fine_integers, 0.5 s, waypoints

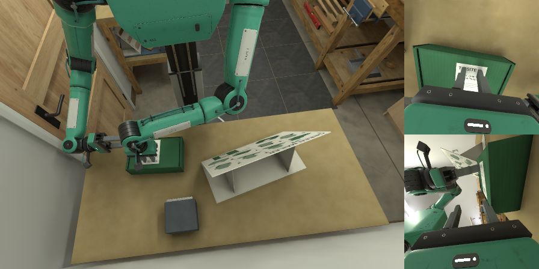R 313 -306 118, 7 100 0, 0 0 -100, 52. L 400 -200 90, 5 0 -100, -10 -99 0, 26. Base. Camera 732 31 876, -46 1 -89, 13 99 -6
31328,-30596,11767,-15726,539,-585,5207,39999,-20009,9039,31342,-1588,730,2626,0,0,0

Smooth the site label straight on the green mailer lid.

30965,-34944,14468,-15680,564,-563,5962,36587,-19567,7896,31323,-1583,835,2626,-8,-3,-7
